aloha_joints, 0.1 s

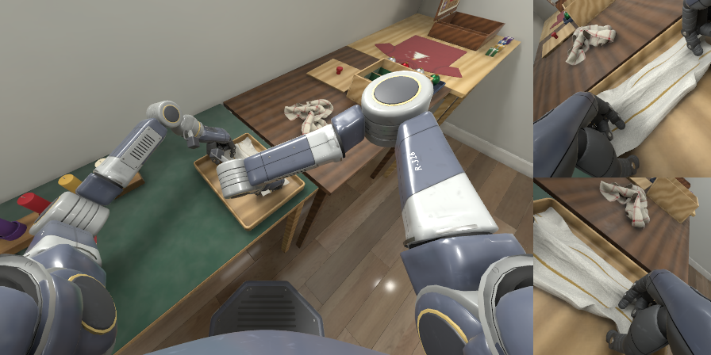R joints -4 93 -114 93 64 -92 146, 441 11 22, 7 7 -99, 74 -68 1, 20, tips 15 22 124, 15 71 125, 7 43 75, -10 40 66, -22 39 60. L joints 41 61 -69 72 81 -70 -35, 564 149 22, -9 -6 -99, -55 84 0, 25, tips 15 -19 124, 15 -75 126, 6 -43 74, -10 -40 66, -21 -39 60. Torso joints 466. Base. Head 0 55. Camera 106 1 556, 57 0 -82, 0 -100 0
[0.712, 1.066, -1.212, 1.248, 1.419, -1.225, -0.605, 0.26, 0.015, -0.019, 0.124, 0.015, -0.075, 0.126, 0.006, -0.043, 0.074, -0.010, -0.040, 0.066, -0.021, -0.039, 0.060, -0.070, 1.626, -1.995, 1.630, 1.124, -1.612, 2.556, 0.21, 0.015, 0.022, 0.124, 0.015, 0.071, 0.125, 0.007, 0.043, 0.075, -0.010, 0.040, 0.066, -0.022, 0.039, 0.060, 0.466, 0.000, 0.000, 0.000, 0.000, 0.959]

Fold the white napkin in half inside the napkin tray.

[0.712, 1.060, -1.213, 1.245, 1.416, -1.219, -0.609, 0.26, 0.015, -0.019, 0.124, 0.015, -0.074, 0.126, 0.006, -0.043, 0.074, -0.010, -0.041, 0.066, -0.021, -0.039, 0.060, -0.074, 1.617, -1.999, 1.623, 1.118, -1.608, 2.557, 0.21, 0.015, 0.022, 0.124, 0.015, 0.071, 0.125, 0.006, 0.043, 0.075, -0.010, 0.040, 0.066, -0.021, 0.039, 0.060, 0.466, 0.000, 0.000, 0.000, 0.000, 0.959]
